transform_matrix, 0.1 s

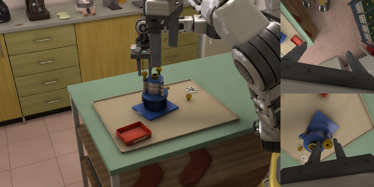R 584 -294 191, 0 0 -100, 95 31 0, 34. L 321 244 530, 0 0 -100, 0 100 0, 110. Base. Camera 110 899 804, 34 -81 -49, -93 -37 -3
right matrix: -0.314 0.949 -0.004 0.584 0.949 0.314 0.000 -0.294 0.002 -0.003 -1.000 0.191; gripper: 0.034
left matrix: -1.000 -0.001 0.000 0.321 -0.001 1.000 -0.001 0.244 0.000 -0.001 -1.000 0.530; gripper: 0.110
base: 0.000 0.000 0.000

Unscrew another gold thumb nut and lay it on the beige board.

right matrix: 0.177 0.984 -0.003 0.584 0.984 -0.177 0.002 -0.294 0.002 -0.003 -1.000 0.191
